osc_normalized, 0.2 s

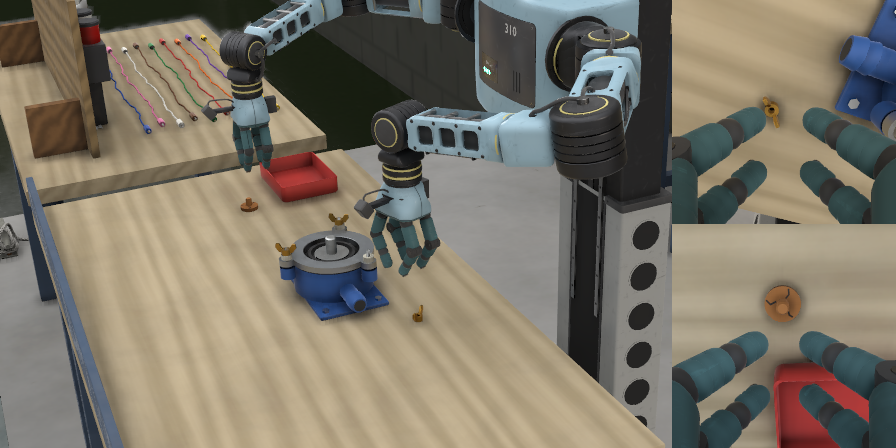R 477 -353 100, 0 0 -100, -3 -100 0, 17, tips 19 -17 131, 19 17 131, -19 17 131, -19 -17 131. L 397 189 109, 1 -1 -100, 32 -95 1, 20, tips 19 18 131, 19 -18 131, -19 -19 131, -19 18 131. Base. Camera 1001 1622 907, -30 -86 -42, -93 35 -6

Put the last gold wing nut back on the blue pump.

[0.000, 0.000, 0.000, 0.000, 0.000, 0.000, 0.69, 0.000, 0.000, 0.000, 0.000, 0.000, 0.000, 0.000, 0.000, 0.000, 0.000, 0.000, 0.000, -0.024, 0.033, -0.152, 0.000, 0.005, 0.322, 0.63, 0.000, 0.000, 0.000, 0.000, 0.000, 0.000, 0.000, 0.000, 0.000, 0.000, 0.000, 0.000, 0.000, 0.000, 0.000]
